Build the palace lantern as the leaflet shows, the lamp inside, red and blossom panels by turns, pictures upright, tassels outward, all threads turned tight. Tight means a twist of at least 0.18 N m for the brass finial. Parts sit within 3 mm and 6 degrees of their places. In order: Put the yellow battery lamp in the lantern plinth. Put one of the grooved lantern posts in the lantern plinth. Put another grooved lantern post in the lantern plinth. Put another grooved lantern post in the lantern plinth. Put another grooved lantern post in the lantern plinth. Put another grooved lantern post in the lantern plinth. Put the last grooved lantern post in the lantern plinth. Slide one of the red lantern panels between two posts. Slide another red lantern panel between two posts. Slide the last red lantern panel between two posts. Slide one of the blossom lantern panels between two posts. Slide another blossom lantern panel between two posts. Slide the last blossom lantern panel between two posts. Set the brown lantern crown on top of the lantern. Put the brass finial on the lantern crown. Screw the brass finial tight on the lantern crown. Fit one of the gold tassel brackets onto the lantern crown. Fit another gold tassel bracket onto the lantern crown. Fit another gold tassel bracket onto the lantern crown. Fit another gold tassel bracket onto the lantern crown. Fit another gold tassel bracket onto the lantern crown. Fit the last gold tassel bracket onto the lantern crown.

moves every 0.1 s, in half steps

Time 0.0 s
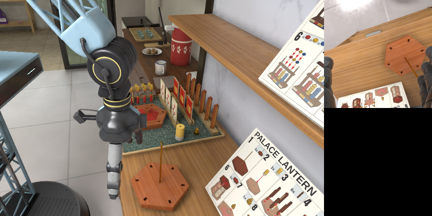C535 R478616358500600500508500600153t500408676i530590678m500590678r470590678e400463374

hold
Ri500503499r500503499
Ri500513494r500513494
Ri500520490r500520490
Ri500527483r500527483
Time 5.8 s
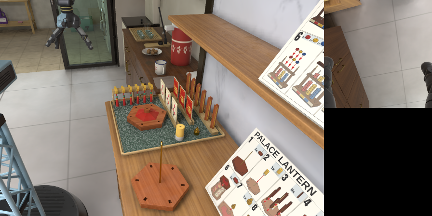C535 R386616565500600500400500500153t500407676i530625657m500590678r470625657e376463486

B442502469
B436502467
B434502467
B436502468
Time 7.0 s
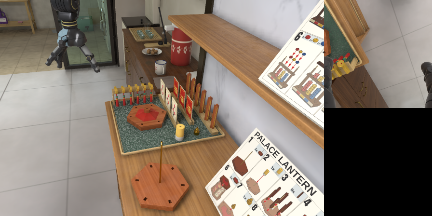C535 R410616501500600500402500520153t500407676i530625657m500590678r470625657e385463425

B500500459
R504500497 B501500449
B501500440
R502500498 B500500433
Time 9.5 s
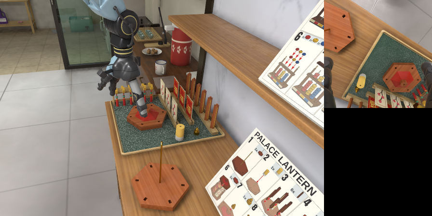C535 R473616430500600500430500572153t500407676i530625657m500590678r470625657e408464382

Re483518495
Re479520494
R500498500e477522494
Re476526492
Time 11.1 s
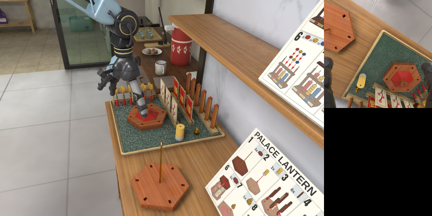C535 R473616430500600500430500572153t500407676i530625657m500590678r470625657e389486378

R500502500e492518499
Re494514499
hold
R500502498
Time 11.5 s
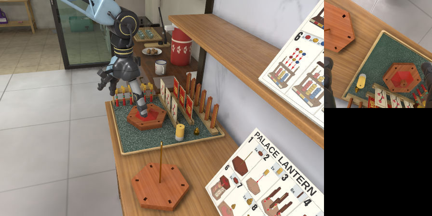C535 R473616430500600500430500572153t500407676i530625657m500590678r470625657e388489378

hold
hold
hold
R506508501498512502500t500503500m500497500
R512516500495526505500t500506500m500494500
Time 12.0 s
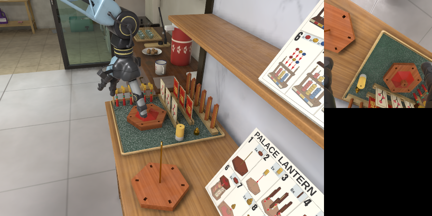C535 R473616430500600500432500574153t500408676i530625657m500589678r470625657e389489378

R520528498494540511500t500509500m500491500
R524536498493552516500t500510500m500490500
R531542494491566520500t500510499m500490499
R538546495492572522500t500508499m500490499
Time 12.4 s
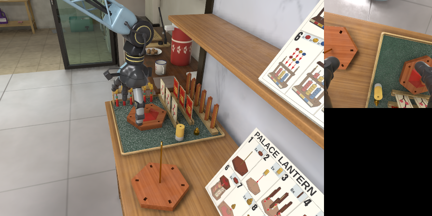C535 R478623430488599497464499593133t500420676i530625657m500576678r470625657e401496382

R541548492496574525500t500507500m500490500
R543548492501574528500t500506500m500490500
R546544494505574530500t500507500m500489500
R548542497509574529500t500508500m500489500
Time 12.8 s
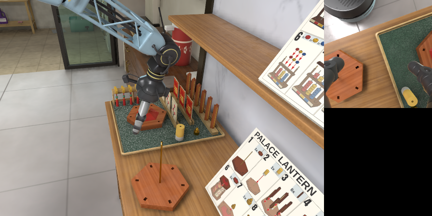C535 R487633429470595507518498598112t500428676i530625657m500563678r470625657e418507382

R553538502513574528500t500508499m500489500
R560536507518572529500t500508499m500489500
R568532516523570526500t500508500m500489500
R575532521524570522500t500509500m500489500
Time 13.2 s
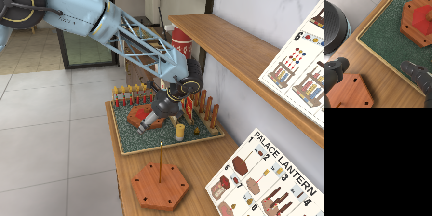C535 R499640431462585536566498576090t500437676i530625657m500550678r470625657e432520376

R584530525526568518500t500509500m500489500
R589530530527566515500t500510500m500495500
R591528532528560509500t500509500m500495500
R585526533525556506500t500510500
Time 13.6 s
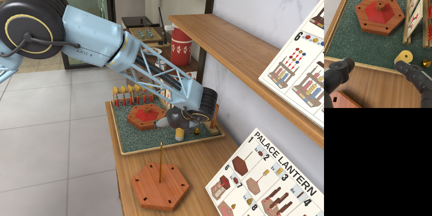C535 R518646438475572565593498538070t500448676i530625657m500541678r470625657e441532369

R568534536521544502500t500510500
R547542536514532499500t500503500i500499501m500495499r500499501
R523542534508518499500t500510498i500495505m500482496r500495505
R505536530t500502500i500500501m500501500r500500501
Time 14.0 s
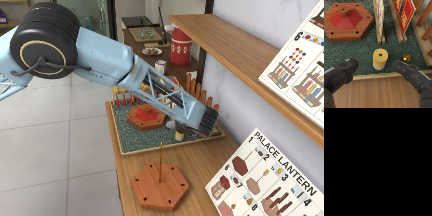C535 R528654445490565576599498514054t500456676i530624658m500533677r470624658e446541366

R499522518t500502500i500501499m500503501r500501499
Rt500501501m500509502
Ri500502498r500502498
hold
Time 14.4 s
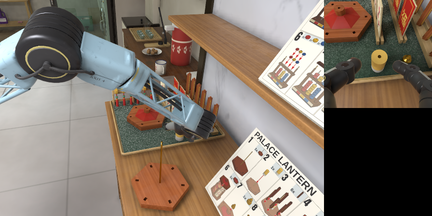C535 R529657447491564576599497514055t500458676i530622659m500536678r470622659e447542366

R499502504
R500510512m500501500
R504522520
R505534526i500503497r500503497
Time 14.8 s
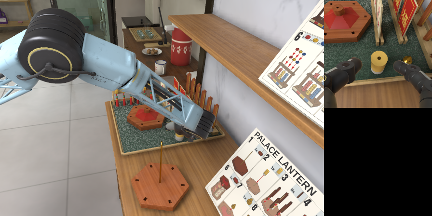C535 R529659450491564576599497514056t500459676i530623659m500538678r470622659e448544368

R505538526502500498500
R500534524
R500528520
R498518513
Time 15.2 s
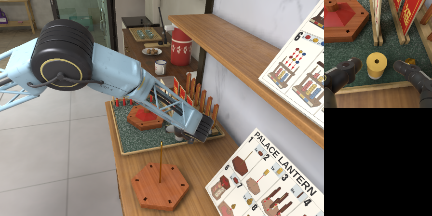C535 R529666455492564576599496514056t500459676i530622659m500538678r470622659e451549369

hold
R500498500
hold
Rt500502500i500503498m500498500r500503498
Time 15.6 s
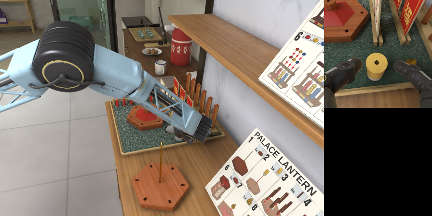C535 R529667455492564576599496514056t500459676i530622659m500538678r470622659e452550370

R500502502t500505500m500495500
R498504502t500509500m500492500
R498506502t500511500m500490500
Rt500512500m500489500
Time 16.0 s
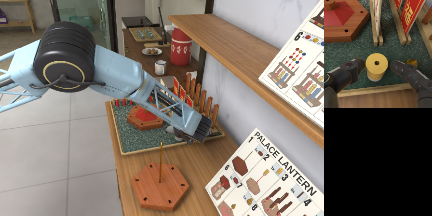C535 R529668456492564576599496514041t500467676i530624657m500531678r470624657e452550370

R500500500t500507498i500498502m500490497r500498502
R500496500t500516494i500494505m500476491r500494505
R500480500t500525490i500493506m500463483r500493506
R500460498t500527489i500492506m500461482r500492506
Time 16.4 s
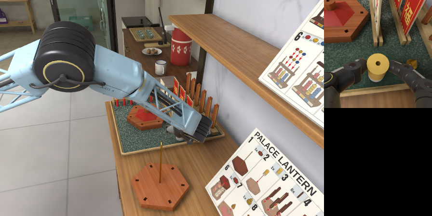C535 R529667456492564576599496514030t500472675i530620661m500525677r470620661e451549370

R495440485t500528489i500492506m500461482r500492506
R488430468500498500500i500492506r500492506
R479420443i500492505r500492505
R469414422500496502500i500492505r500492505
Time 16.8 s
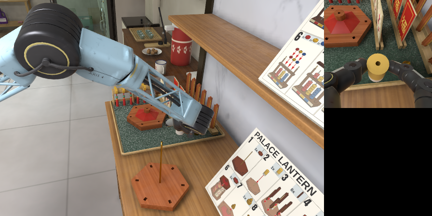C535 R527653449492564576599496514029t500472675i530610668m500525677r470610668e445539366

R465412409i500492505r500492505
R462412405i500492505r500492505
R460414406i500492504r500492504
R462414403
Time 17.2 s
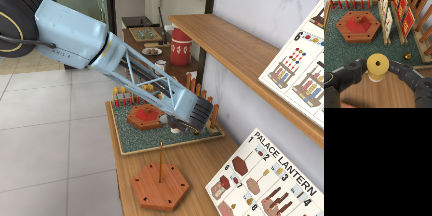C535 R519634430491564576599496515029t500472675i530600674m500525677r470600674e433524357

R463414399
R463414399i500497501r500497501
R462418403
R465422409500500502500
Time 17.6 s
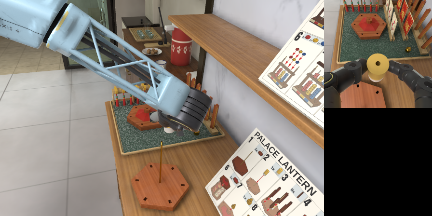C535 R512617409491564576599496515029t500472675i530595676m500525677r470595676e420512350

R469436422500502502500
R477452439500502500500
R485480460500502500500
R492502477
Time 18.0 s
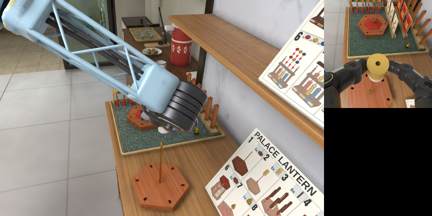C535 R506607396494564576599495512029t500472675i530595676m500525677r470595676e411505347

R496508489500500502500
hold
hold
hold
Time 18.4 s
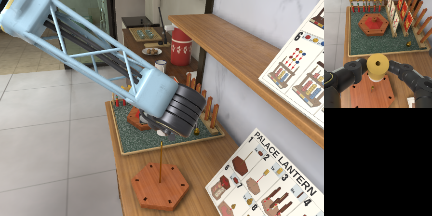C535 R506608395493564577599496512029t500472675i530595676m500525677r470595676e411506346

R499502484498500502500
R496504468
R495508462
R497512472500500502500
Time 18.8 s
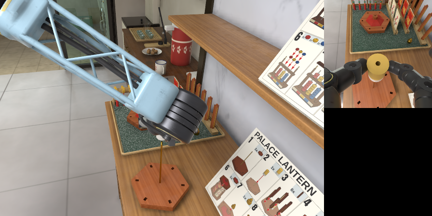C535 R505609390493564576599497512029t500472675i530595676m500525677r470595676e411506344

R497514486
R499514496
R500512498
R500512500
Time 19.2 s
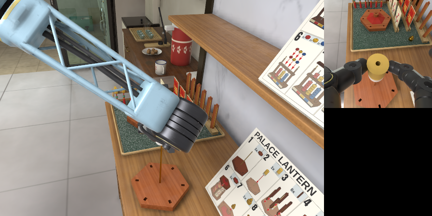C535 R505612388492564576599498512029t500472675i530595676m500525677r470595676e412508343

R500512500
R500512500
R502508500
R502504500
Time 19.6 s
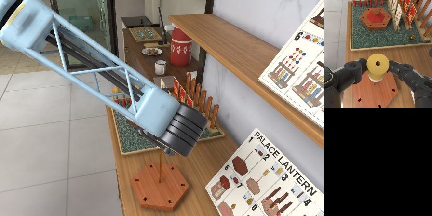C535 R505614388492564576599498512029t500472675i530595676m500525677r470595676e413509343

R498502500
R494502501
R498500498
R501500496
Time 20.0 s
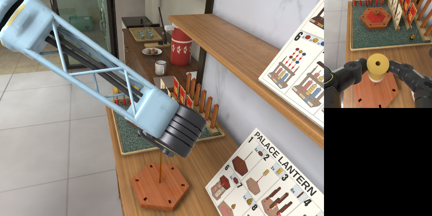C535 R505614388492564576599498512029t500472675i530595676m500525677r470595676e413508343

R502500500
R501502504
R499502504
R496502499
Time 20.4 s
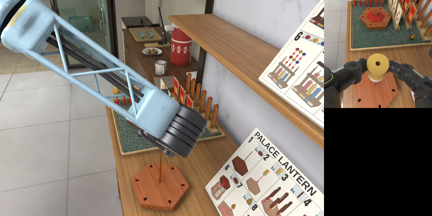C535 R505615388492564576599498512029t500472675i530595676m500525677r470595676e413509343

R497502496
R502504500
hold
hold
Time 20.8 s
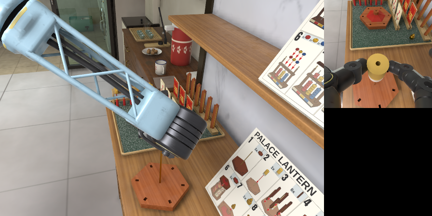C535 R505616388492564576599498512029t500472675i530595676m500525677r470595676e414509342

hold
hold
hold
R500520500
R500546500
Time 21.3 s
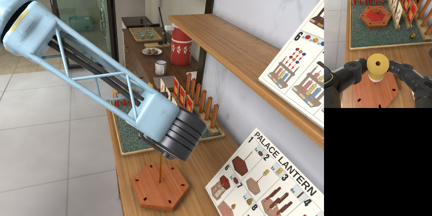C535 R505618388492564576599498512029t500472675i530595676m500525677r470595676e414510342

R500574498
R500590498
R500598498
R502600500
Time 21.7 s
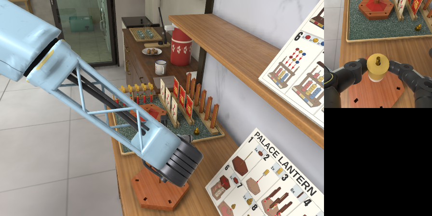C535 R506637388492564576599498512029t500472675i530595676m500525677r470595676e422517339

R500600500
R500596500
R500584498
R500566498
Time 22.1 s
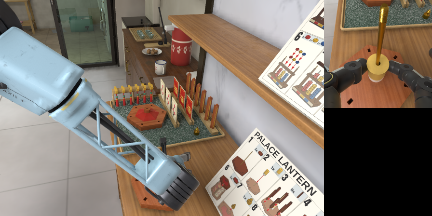C535 R506656387491564576599498513029t500472675i530595676m500525677r470595676e430528335

R500548498t500528488m500462483
R500536500
R500520500
hold
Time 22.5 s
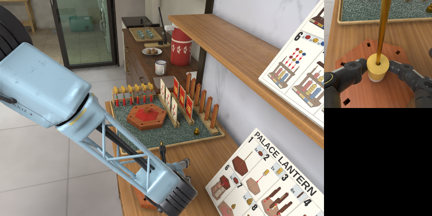C535 R506662387492564576599498512029t500472675i530595676m500525677r470595676e433533334

hold
R500500500t500521492m500471489
R500496500t500507498m500489497
Rt500499500m500499500
Rm500500499
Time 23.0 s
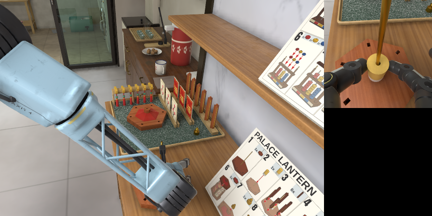C535 R506662387492564576599498512032t500471676i530595676m500526677r470595676e433532334

R500498500m500500499
Rt500500499m500500499
R500496500t500498500m500502500
R500490498t500493500i500510495m500507501r500510495
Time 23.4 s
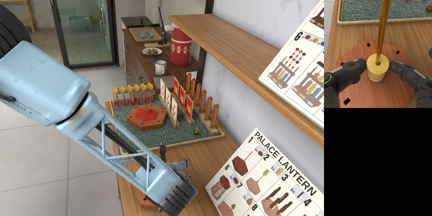C535 R506662387492564576599498512035t500469675i530595676m500528677r470595676e433532334

R502478487t500490500i500517491m500509501r500519489
R502466475t500493500i500517490r500520488
R502452465500502498500i500516489r500518488
R502440467498506498500i500513490
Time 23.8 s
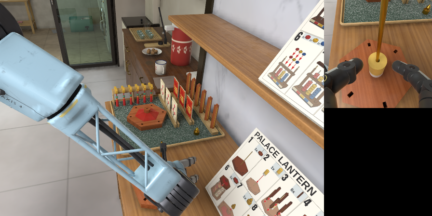C535 R506655383493565576599497512051t500461675i530614665m500536678r470617663e430528333

R498428490492514499500i500510493r500507494
R495422519486524501500i500506495
R496420543482532499500r500503498e425410554
R500422555480538500500e419412566
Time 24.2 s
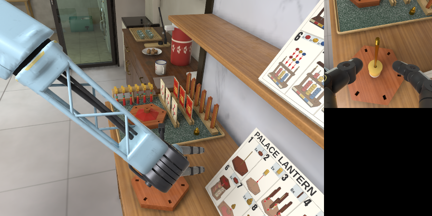C535 R506640385505571570600497496052t500461675i530624658m500536678r470623658e417513340

R505428560480540502500
R515438568480540504500
R522446573480540504500
R527460570482538503500
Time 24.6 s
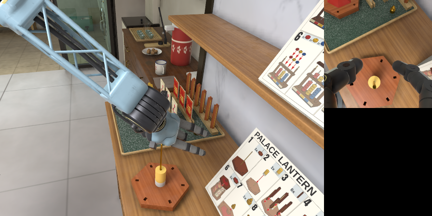C535 R509627398522580556594497467052t500461675i530624657m500536678r470625657e404499357

R528472566486534503500
R530484562489530504500
R531486559489528504500
R532488561490526502500
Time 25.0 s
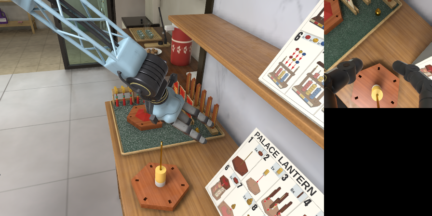C535 R515622411530585543584496447052t500461675i530624657m500536678r470625657e401496371

R532494561492526501500
R533500559494526503500
R535500561494526503500
R540502564494528501500
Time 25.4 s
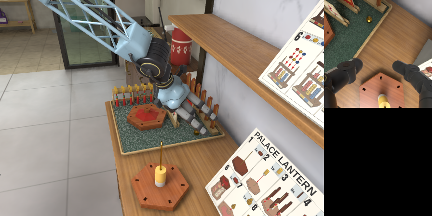C535 R523621423536588533573496432052t500461675i530624657m500536678r470625657e402497385

R544508571496528499500
R547514577499530496500e520524567
R550522582502532491500e525530569
R555532588506532487500e523538583
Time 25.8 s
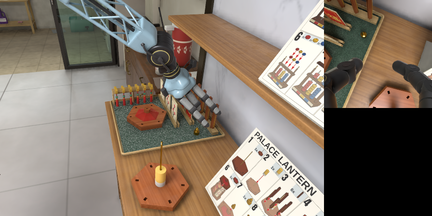C535 R532624439543587524556495418052t500461675i530624657m500536678r470625657e407503400

R558542595507530482500
R561548599508530478500
R564546594508528478500
R567538589505526483500e519576614
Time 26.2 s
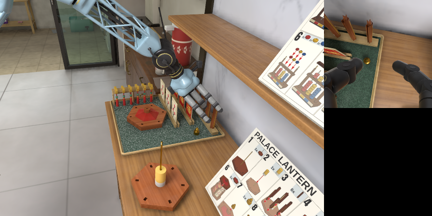C535 R545632459558580518537495407052t500461675i530624657m500536678r470625657e411514421

R571528576501522492500e519584606
R572524562498518498500e525588591
R561528544496512503500e530582566
R545534524e529564537
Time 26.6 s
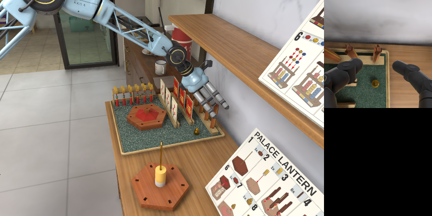C535 R559638472561579510525494403052t500461675i530624657m500536678r470625657e417532440

R528528509e521540516
R512516500e511516504
Re502502500
R499500496
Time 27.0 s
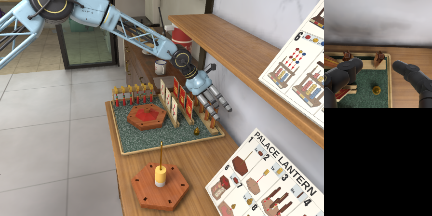C535 R563641474561579510524493403052t500461675i530624657m500536678r470625657e419537442

R502500498500502500500
hold
R500500500500500500500
R504508497t500503500m500497500
